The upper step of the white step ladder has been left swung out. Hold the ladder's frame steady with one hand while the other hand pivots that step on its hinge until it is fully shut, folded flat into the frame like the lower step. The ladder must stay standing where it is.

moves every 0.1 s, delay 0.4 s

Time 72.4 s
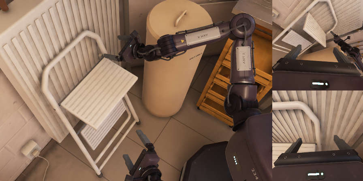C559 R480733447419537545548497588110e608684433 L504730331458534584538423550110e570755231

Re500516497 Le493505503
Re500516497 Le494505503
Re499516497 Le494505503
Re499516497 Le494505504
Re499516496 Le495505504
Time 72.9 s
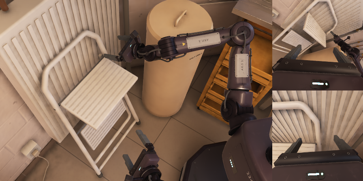C559 R480733447419538545548497588110e610693431 L504730331458534584538423550110e566758233

Re498515496 Le495505504
R501498500e498515496 Le496504503
Re498514496 Le496504503
Re498514495 Le497504504
Re498514495 Le497504504
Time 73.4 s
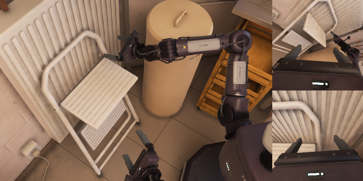C559 R480733447419537545547497588110e611702429 L504730331458534584538423550110e563761235

Re498514495 Le497504504
Re497514495 Le498503504
Re497513494 Le498503504
Re497513494 Le499503504
Re497513494 Le499503504
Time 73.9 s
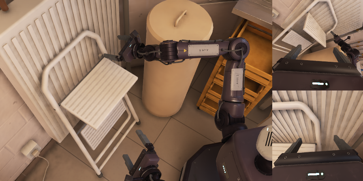C559 R480732447419537545547497588110e611710427 L504730331458534584538423550110e561763237

Re497513494 Le500503504
Re497513493 Le500503504
Re496513493 Le501503504
R501499500e496513493 Le501502504
Re496513493 Le502502505
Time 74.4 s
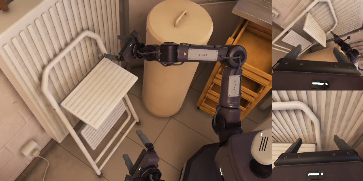C559 R480732447419537545548497588110e610717424 L504730331458534584538423550110e560765239

R501499499e496513492 Le502502505
Re495513492 L501500499e503502505
Re495512493 Le503502505
R501499500e496510494 Le503502505
Re496509495 Le503501504
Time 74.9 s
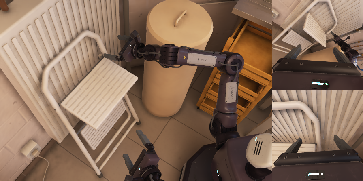C559 R480732447419537545548497588110e609724420 L504730331458534584538423550110e561765241

Re496508495 Le503501504
Re496507495 Le502501504
Re496506496 Le502501503
Re497506497 Le502501502
Re497505497 Le502501502
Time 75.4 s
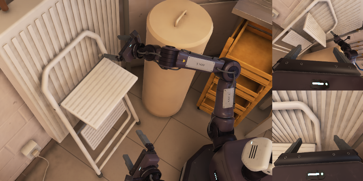C559 R480733447419538545547497588110e607731416 L505730331458534584538423550110e563766243

R501499499
Re498503498 Le501501502
R501500499
hold
hold
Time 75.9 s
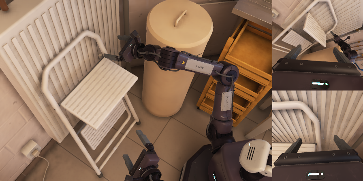C559 R480733447419537545548497588110e606734414 L505730331458534584538423550110e564766245

hold
R500500500500500500460 L500501501500500501500
R493502504500500500460e490505503 L495504509498501504500e500499503
R486505508500500500460e482509507 L490507519496502507500e502495505
R480509511e476512509 L486510527494503510500e502493508
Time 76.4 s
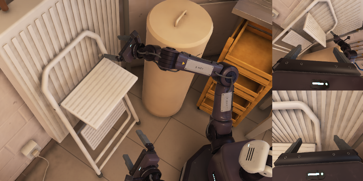C559 R480733447419537545548497588110e606734413 L505730331458534584539423550110e565766245

R478509512501500500460e476510506 L484512531494504512500e500494514
R478510512501500500462 L483513533493504512500
R479508511 L483512531493503512500
R482507509500500501500 L485510529494503511500
R485506508 L487509525495502510500
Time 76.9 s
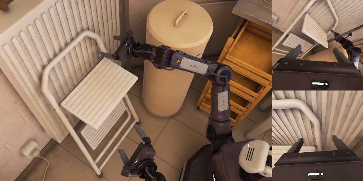C559 R474735451419538545548497588093e599738416 L500733339457534584547430553110e565764248

R488504507 L490507520496502508500
R491503505 L492505515497502506500
R496501502 L496503508
L500501502500500501500
hold
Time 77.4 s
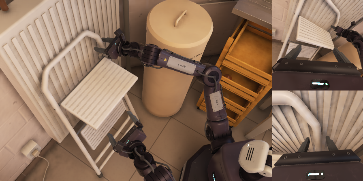C559 R464740456419538545548496588055e589740415 L492739355456535583563447556110e566761260

R501498499500500500460
R501499500500500500460
R501499500500500500460
hold
R501499499500500500460
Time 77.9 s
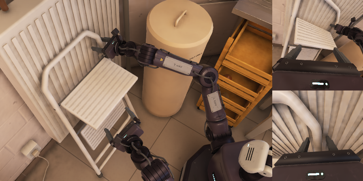C559 R460742458419537545548496588055e586741415 L489742361455535582568454557110e566761264

R501499499500500500462
hold
hold
hold
hold
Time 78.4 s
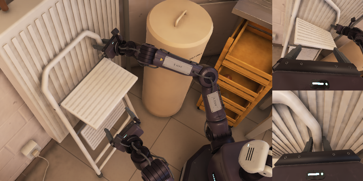C559 R460742459419538545548496588025e586741415 L489742361455534582568454557110e566761264

R506497496501500501500
R511495492501500502500
R518493487502500503500
R523492485502500503500
R524492484502499503500e521506514
R523493485502499503500e517511516
R519494487501499502500e513509512
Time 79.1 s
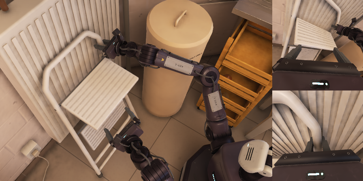C559 R462741458419536546548496588025e589740416 L489742361455535582568454557110e566761264

R515495490501499501500
R509497493
hold
hold
hold
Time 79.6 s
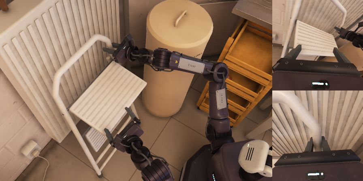C559 R473737450417529547548496587025e600743422 L489742361455534582568454557110e566761264

hold
R502499498 Le502496497
Le504492494
Le504491493
Le504491494
Le505491494
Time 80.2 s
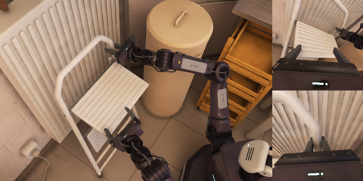C559 R475737449417528547548496588025e602744423 L489742361455535582568454557110e566761264

L502504499500500501500
L504515498499502502500e497507485
L503528498500503502500
L500536499502503501500
L495542502503502499500
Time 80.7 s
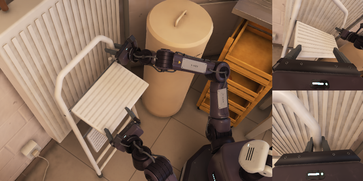C559 R475737449417528547548496588025e602744423 L489742361455535582568454557110e569756260

L490544504505500499500
L486542507508499499500
L481539509511499499500
L477536512512498500500e491538508
L473533514513496500500e493536515
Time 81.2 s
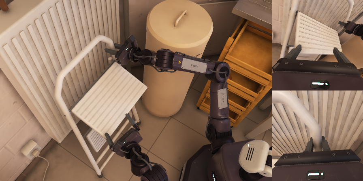C559 R475737449416529547548496588025e602744423 L488757361457532585571454553110e564767250

L471528516514495501500e495534521
L470523517515495502500
L471518516514495502500
L475512515512494502500
L480507512509494502500
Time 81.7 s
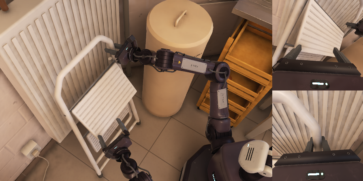C559 R475737449417529547548496588025e602744423 L477778367454515588569444546110e558788252

L485504509507495502500
L490502506505497501500
hold
L499500501501500500500
hold
